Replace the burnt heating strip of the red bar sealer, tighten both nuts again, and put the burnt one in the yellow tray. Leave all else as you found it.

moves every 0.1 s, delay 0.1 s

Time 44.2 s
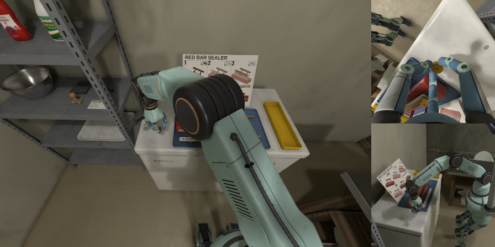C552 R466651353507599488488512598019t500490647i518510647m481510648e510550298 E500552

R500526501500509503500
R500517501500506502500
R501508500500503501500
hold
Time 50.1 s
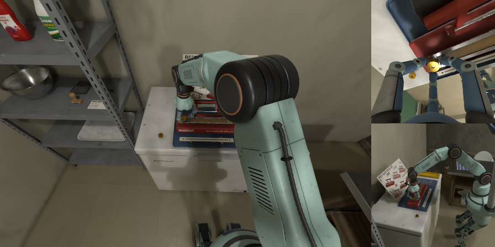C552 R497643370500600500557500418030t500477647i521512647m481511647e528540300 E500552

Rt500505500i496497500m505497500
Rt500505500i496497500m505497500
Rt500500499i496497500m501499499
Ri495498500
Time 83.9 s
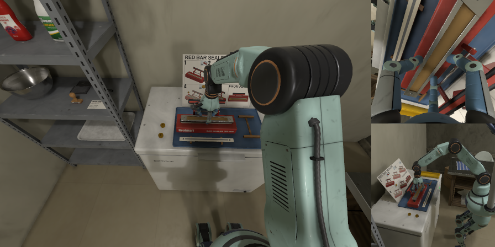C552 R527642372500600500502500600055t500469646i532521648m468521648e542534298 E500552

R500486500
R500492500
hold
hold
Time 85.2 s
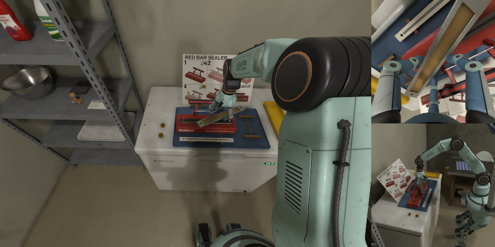C552 R550637371500600500445499583055t500469646i532521648m468521648e552531296 E500552

R552500497499459499500
R552500497500459499500
R552502498500460499500
R548511500500464499500
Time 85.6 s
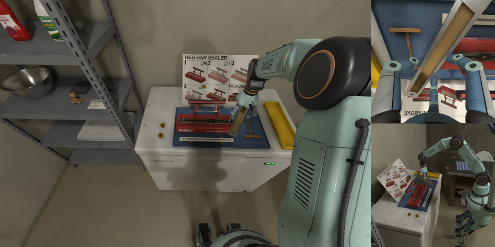C552 R573638370500600500407500536055t500469646i532521648m468521648e561532296 E500552

R542522502500470499500
R528529503500480499500
R516531504500490499500
R508524504500496499500
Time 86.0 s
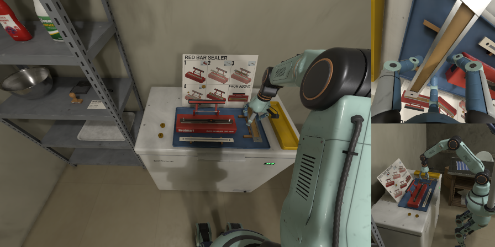C552 R586650371500600499400500505055t500469646i532521648m468521648e568539301 E500552

R504516503501498500500
R501508501
hold
hold
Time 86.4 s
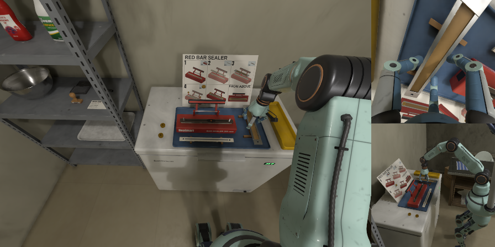C552 R588654372500600500400500503055t500469646i532521648m468521648e569541303 E500552

hold
hold
R500507499
R499514499
R499515500
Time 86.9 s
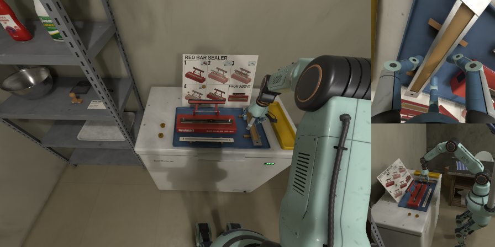C552 R587657372500600500400500503055t500469646i532521648m468521648e569543304 E500552

R500511500
R500506500
hold
hold
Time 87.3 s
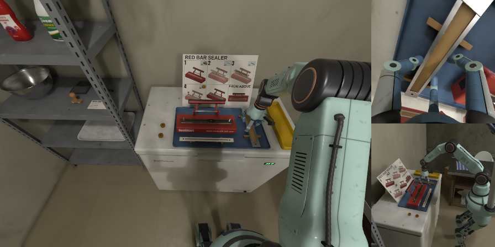C552 R587660372500600500400500503055t500469646i532520648m468521648e569544306 E500552

Rt500499500i499497500m500498500
Rt500499500i500499500m500499500
Ri501501500m499501500
R500499500t500498500i503502500m497502500
R500492500500502500500t500496500i505503500m495503500
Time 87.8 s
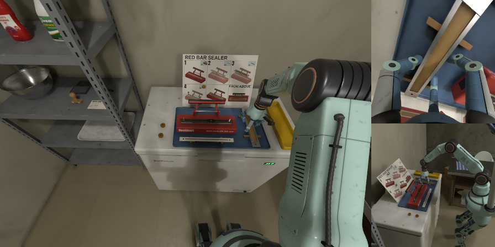C552 R587660372500600500400500503057t500467647i532521648m468522648e569544306 E500552

R500483500500505500500t500487500i509504499m491504499
R499472500500515500500t500490500i506502499m495501499
R497464500500528500500i503500499m497499499
R490459499499540500500i500499499
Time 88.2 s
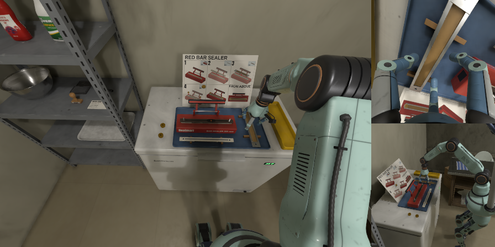C552 R587651372500600501402500520075t500456647i540524648m461525647e568538301 E500552

R482460497499547500500
R469470496500549501500m500499500
R457483495500549501500i500499500
R451494495500546501500
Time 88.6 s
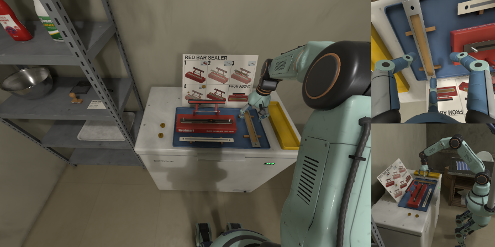C552 R576636371500600500439500579074t500455647i539523647m461523647e561531295 E500552

R449499495500541501500
R448501497500532501500
R448503500499523501500
R449505503499513501500
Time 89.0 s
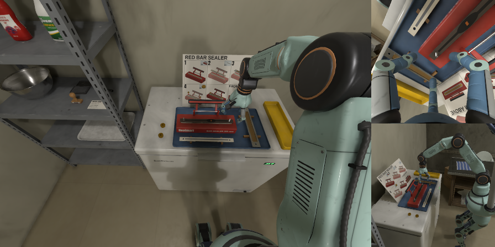C552 R554636369501600500489500599074t500455647i539522647m461523647e552529294 E500552

R450505505500507501500
R456504505500504501500
R464503503500503500500
R474503502
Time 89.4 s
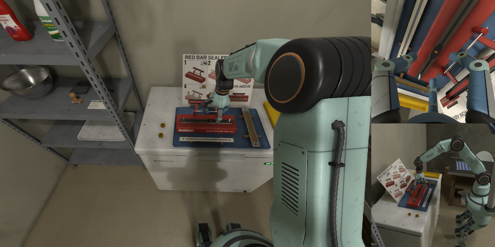C552 R534638370500600499500501600074t500455647i539522647m461523647e544532296 E500552

R483502502501501501500
R492501501
hold
R500500500
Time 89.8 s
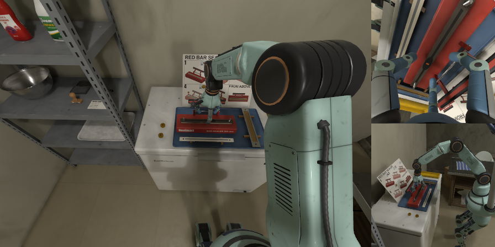C552 R527638371500600500502500600074t500455647i539522647m461523647e542533297 E500552

hold
hold
R500507500t500512500i490494500m510494500
R500513500t500503499i496498499m504498499
R500517500t500506499i491495498m509495498
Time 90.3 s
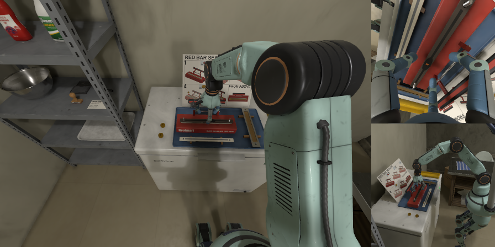C552 R527640371500600500502500600064t500461647i535520647m465520647e542534298 E500552

R499518500t500505500i495497500m505497500
R499516500t500504501i496498501m503498501
R500512500t500504501i498499501m502499501
R500506500t500502499i496498499m504498499
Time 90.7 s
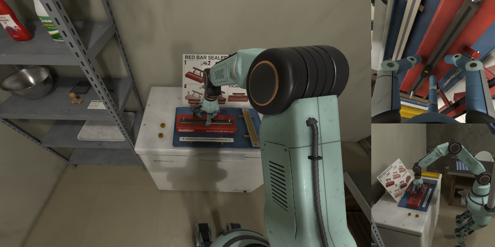C552 R527648371500600500502500600053t500465647i529517647m470517647e542536300 E500552

Rt500501500i499499500m501499500
hold
Ri501501500
Rt500504501i497499501m503499501
Rt500503501i497499501m503499501
